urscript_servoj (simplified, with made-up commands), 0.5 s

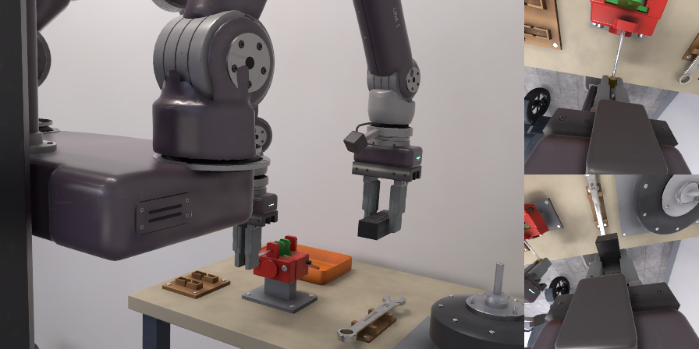R joints 10 17 38 96 1 28 -12, 414 -251 211, 1 1 -100, 1 -100 -1, 31. L joints -34 30 50 79 -1 20 35, 372 -20 109, 1 0 -100, 1 -100 0, 12. Torso joints 820. Base. Camera -443 -603 427, 81 56 -16, 57 -82 4
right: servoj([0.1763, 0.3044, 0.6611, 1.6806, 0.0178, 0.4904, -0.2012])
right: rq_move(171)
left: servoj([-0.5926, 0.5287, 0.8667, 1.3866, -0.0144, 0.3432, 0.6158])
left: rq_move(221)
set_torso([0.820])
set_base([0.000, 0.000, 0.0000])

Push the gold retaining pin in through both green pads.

right: servoj([0.1749, 0.3113, 0.6587, 1.6733, 0.0168, 0.4947, -0.1988])
right: rq_move(255)
left: servoj([-0.5518, 0.5785, 0.8302, 1.3268, -0.0029, 0.3731, 0.5600])
left: rq_move(255)
set_base([0.000, 0.000, -0.0001])
